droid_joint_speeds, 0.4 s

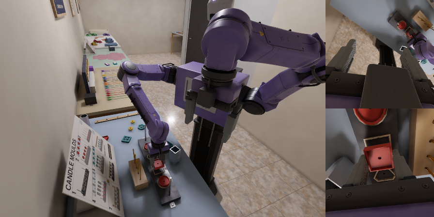R joints 106 16 57 105 80 69 -1, 421 -24 67, 0 -1 -100, 89 -45 0, 49. L joints 151 29 47 77 2 -123 74, 505 217 469, 0 0 -100, 0 -100 0, 94. Torso joints 767. Base. Camera 826 343 718, -65 -55 -52, -66 75 3

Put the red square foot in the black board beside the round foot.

[-0.04, -0.03, -0.02, -0.04, -0.02, -0.02, 0.01, 0.55, 0.00, 0.01, 0.00, 0.01, 0.00, 0.00, 0.00, 0.00, 0.000, 0.000, 0.000, 0.000]
